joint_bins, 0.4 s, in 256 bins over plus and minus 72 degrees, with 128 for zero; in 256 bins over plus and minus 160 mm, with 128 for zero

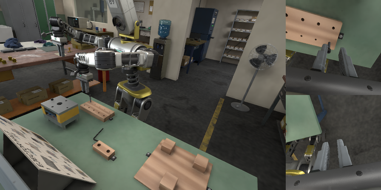R joints 88 72 -61 112 -80 115 29, 365 -340 291, 0 0 -100, 23 -97 0, 17. L joints 97 7 -102 104 94 -77 113, 339 -44 130, 0 0 -100, 29 -96 0, 24. Torso joints 467. Base. Camera 667 821 590, -62 -63 -47, -74 66 9

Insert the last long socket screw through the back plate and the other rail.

128 128 128 128 128 128 128 40 128 127 126 131 127 130 161 57 128 128 128 128
